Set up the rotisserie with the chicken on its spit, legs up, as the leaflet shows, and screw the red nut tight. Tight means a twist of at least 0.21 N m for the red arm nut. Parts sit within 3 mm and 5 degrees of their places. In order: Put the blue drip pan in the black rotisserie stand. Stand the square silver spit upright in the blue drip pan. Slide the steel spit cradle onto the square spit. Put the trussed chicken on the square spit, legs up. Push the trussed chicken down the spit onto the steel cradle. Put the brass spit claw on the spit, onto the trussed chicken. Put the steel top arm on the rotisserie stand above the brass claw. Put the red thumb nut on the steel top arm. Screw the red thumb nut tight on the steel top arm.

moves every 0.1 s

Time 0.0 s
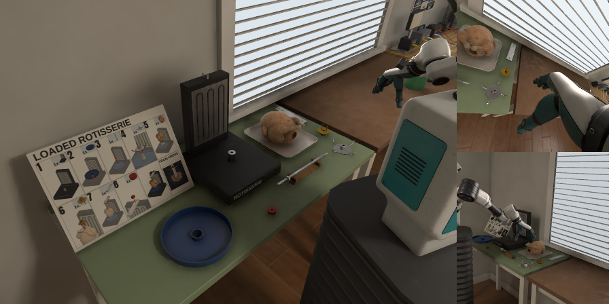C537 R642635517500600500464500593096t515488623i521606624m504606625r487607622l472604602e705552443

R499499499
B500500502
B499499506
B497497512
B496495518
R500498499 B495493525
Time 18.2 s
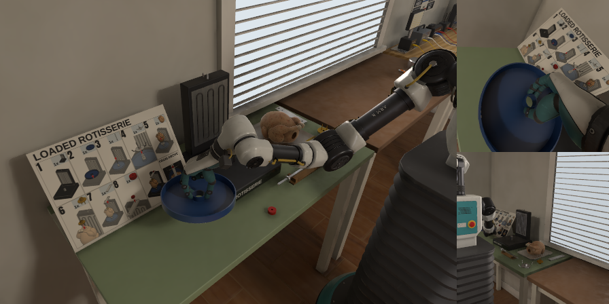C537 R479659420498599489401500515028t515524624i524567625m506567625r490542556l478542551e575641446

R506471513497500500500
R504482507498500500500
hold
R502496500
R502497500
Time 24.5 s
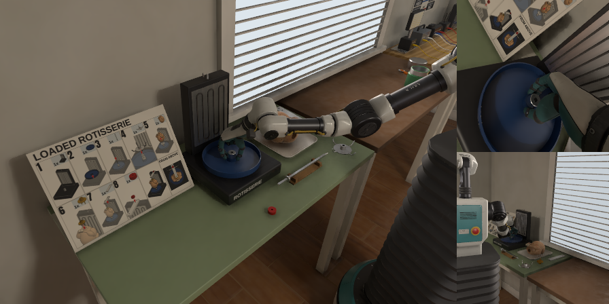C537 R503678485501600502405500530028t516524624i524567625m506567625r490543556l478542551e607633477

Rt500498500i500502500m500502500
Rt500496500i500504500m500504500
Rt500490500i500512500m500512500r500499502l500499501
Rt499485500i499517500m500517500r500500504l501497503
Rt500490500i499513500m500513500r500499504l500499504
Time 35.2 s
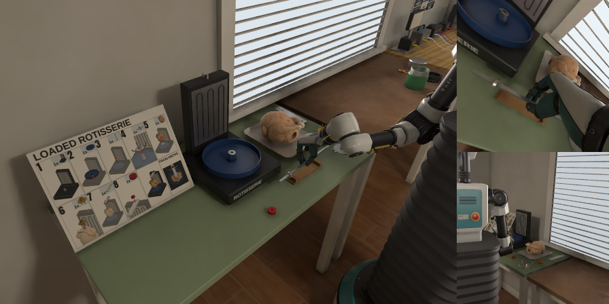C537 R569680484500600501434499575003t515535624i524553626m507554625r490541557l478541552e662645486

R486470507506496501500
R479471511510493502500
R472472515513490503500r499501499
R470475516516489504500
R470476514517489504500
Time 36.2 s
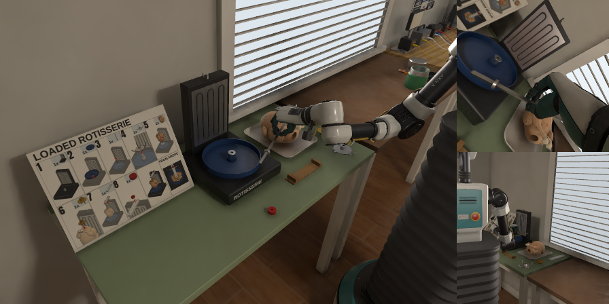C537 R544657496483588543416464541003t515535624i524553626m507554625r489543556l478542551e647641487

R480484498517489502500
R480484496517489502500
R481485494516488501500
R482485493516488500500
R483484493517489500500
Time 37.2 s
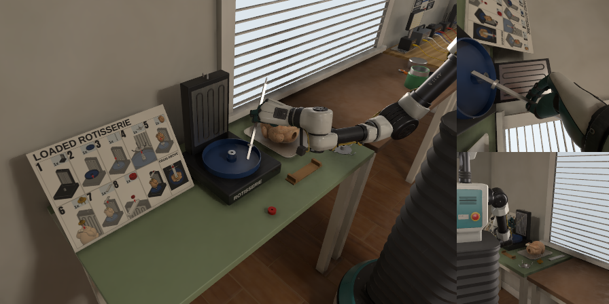C537 R523642491460551576411458481003t515535624i524553626m507554625r489543556l478542551e639639483

R485485491518491499500
R485486492518491499500
R485486492518491499500
R486487492518491498500
R486489492518491498500
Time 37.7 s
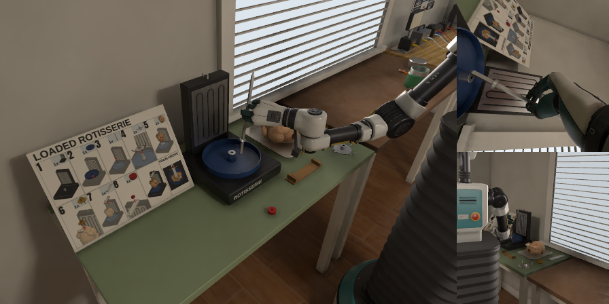C537 R515636487448527581415470456003t515535624i524553626m507554625r489543556l478542551e635636482

R486491493518491498500
R486495494518491497500t503515494i498493497
R487498495517492497500
R489501497516492496500
R491503498514492496500
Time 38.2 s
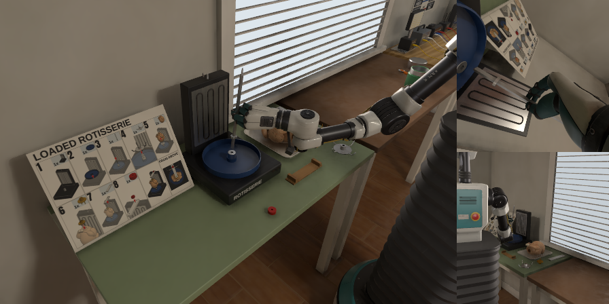C537 R507634484438505578422491438003t516536624i524554626m507554625r489543556l478542551e631634484

R494503499510494497500
R497502500506496498500
R500500500
Rt501514496i498491497
hold
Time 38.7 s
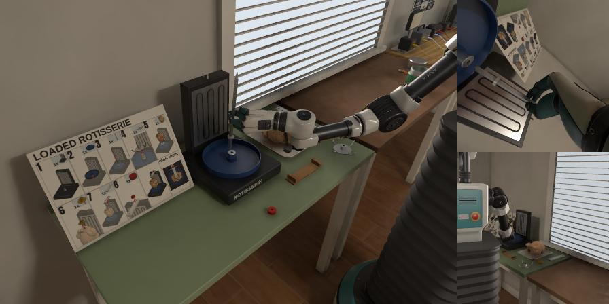C537 R504635484433500574426500433003t516536624i524554626m507554625r489543556l478542551e630633485

hold
hold
hold
R502497500
R503496500
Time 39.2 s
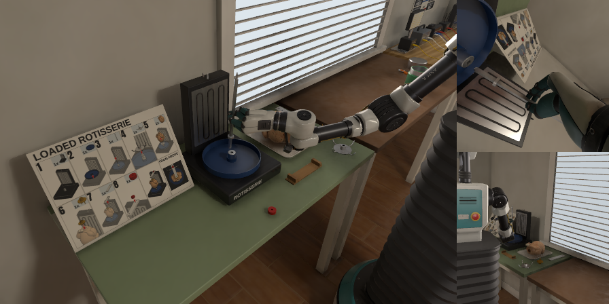C537 R504635484433500574426500433003t516536624i524554626m507554625r489543556l478542551e630633485

hold
hold
hold
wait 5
R501499499498500498500
R500501498497499496500
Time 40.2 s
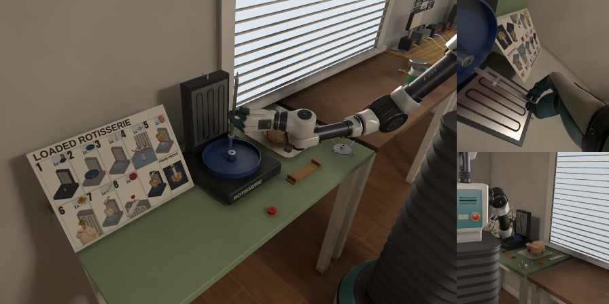C537 R505635484433501574426500433003t516536624i524554626m507554625r489543556l478542551e631633485

R499501497497499495500
R500500498498499496500
R501499498498500498500
R502499499499500499500t500514495i499492497
R501498499
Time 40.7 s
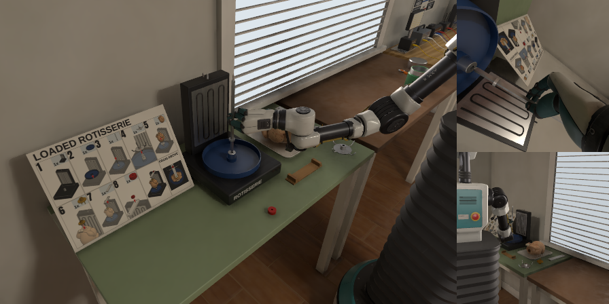C537 R504637483432508573427502432003t516536624i524554626m507554625r489543556l478542551e630633484

hold
hold
hold
hold
hold
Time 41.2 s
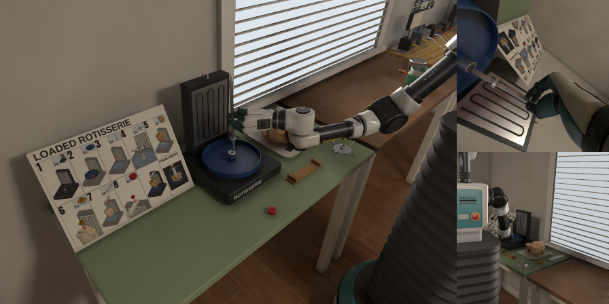C537 R504637483432508573427502432003t516536624i525554626m507555625r489543556l478542551e630633483

hold
hold
R502498500499500502500
R503499500498499504500
R503501500499499504500
R502502500499499503500
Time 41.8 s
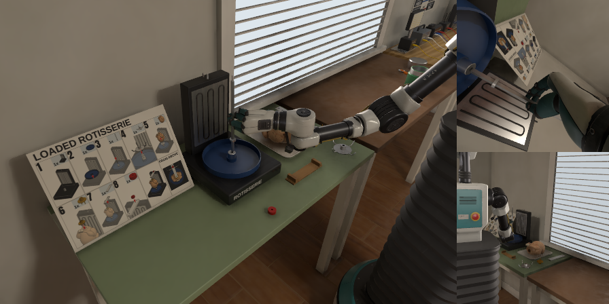C537 R504637483431507572427498431003t516536624i525554626m507555625r489543556l478542551e631634485

R501504500
R502504500
R502502499
hold
hold
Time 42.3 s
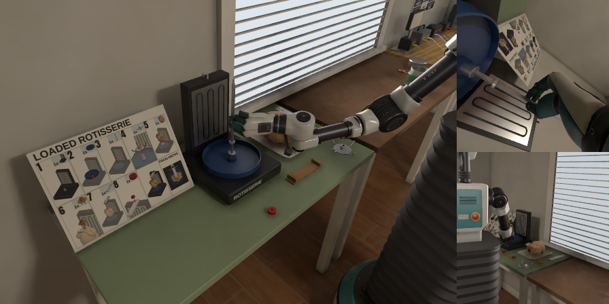C537 R504640483431506572428497431003t516536624i525554626m507555625r489543556l478542551e631633486

hold
R501502500
R502507500
R502510500
R502510500
R501509500
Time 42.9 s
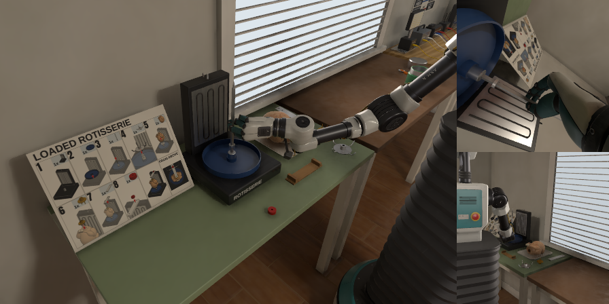C537 R504644484431506572428497431003t516536624i525554626m507554625r489543556l478542551e631633486

R501508499
R501504499
hold
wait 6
Rt502511496i498494498m499495498
Rt501504499i499498499m500498499
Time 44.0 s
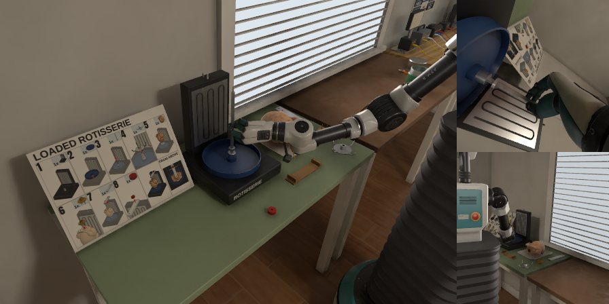C537 R504647483431506572428497431003t516536624i524554626m506555626r489543556l478542551e630633486

Rt500499500i500501500m500501500
Rt500497500i500503500m500503500
Rt500496500i500505500m500505500
Rt499485499i500518499m500516499r500498503l500499503
Rt499485500i499516500m500517500r500498506
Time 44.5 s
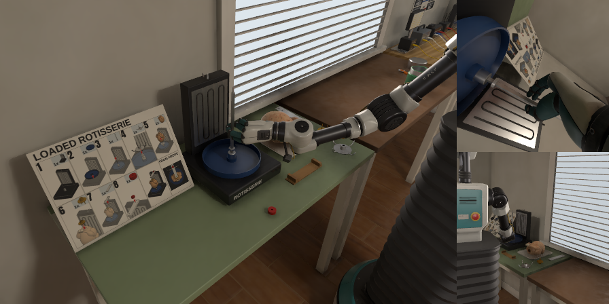C537 R504646483431506572428497431023t515526624i525565626m507565625r490541558l478541552e630633486

Rt499489500i499514500r501498506l501498506
Rr500500503
Rr500500502l500500503
Rr500500502l500500502
hold
Rr500500502
Rr500500502l501500501
Rr500500502
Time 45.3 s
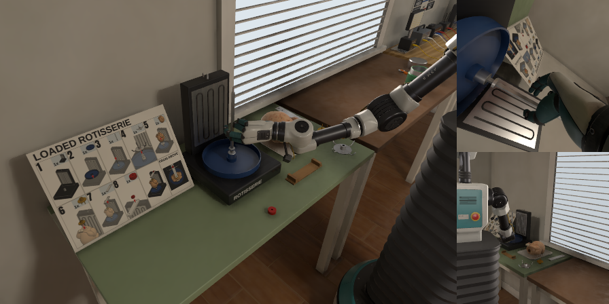C537 R504647483431506572428497431040t515519624i523574626m506574625r490540565l479539559e630633486

hold
R503498499
R509497492
R517497484
R526497480497501501500
R531499482493503502500
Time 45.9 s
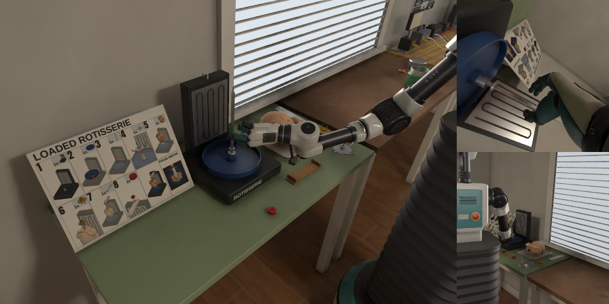C537 R509646479431507572428496431040t515519624i523574626m506574625r490540566l479539559e635636484

R531503492488505502500
R528506502484507503500
R524508509483508504500
R524509509482508504500
R524509508482508504500
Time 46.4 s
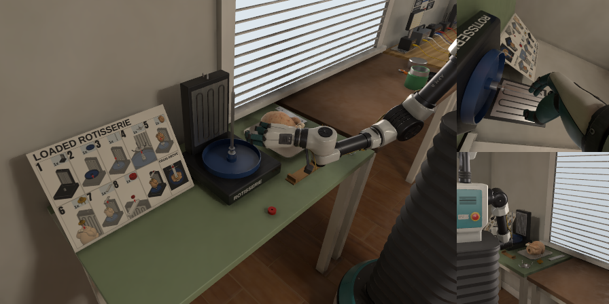C537 R523651479438524575421475443040t515519624i523574626m506574625r490540566l479539559e646641484

R524509508482508504500
R524509508482507504500
R524509508482507503500
R524509509482508503500
R524509509483509504500
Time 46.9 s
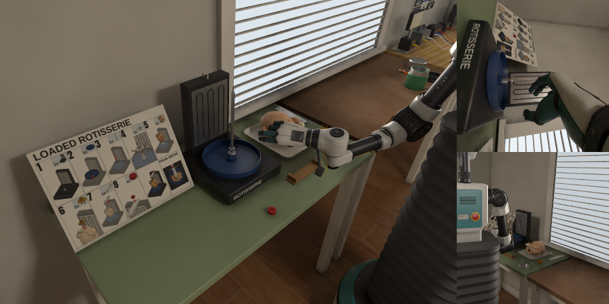C537 R535657484446544571418456465040t515519624i523574626m506574625r490540566l479539559e655644487

R525510510483509504500
R525510511483509504500
R525509512482509504500
R524509512483509504500
R524509513484509504500
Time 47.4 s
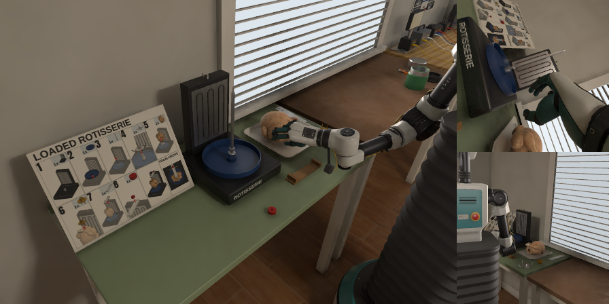C537 R548663489452562562418443494040t515519624i523574626m506574625r490540566l479539559e665645491

R525509514484510504500
R525509515483510505500
R525509516483511505500
R526508517484511505500
R526507517485511505500
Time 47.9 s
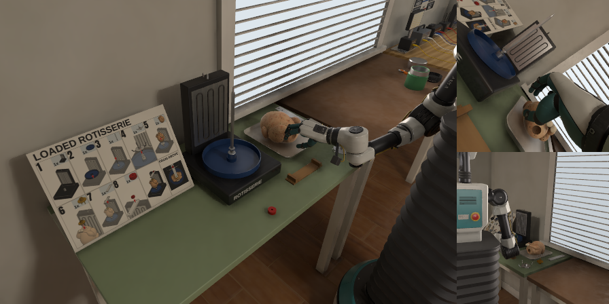C537 R561669497457575550425439525040t515519624i523574626m506574625r490540566l479539559e674644497

R526507518486511505500
R525507518485512505500
R526507519485512505500
R526506519486512505500
R527505519486513506500
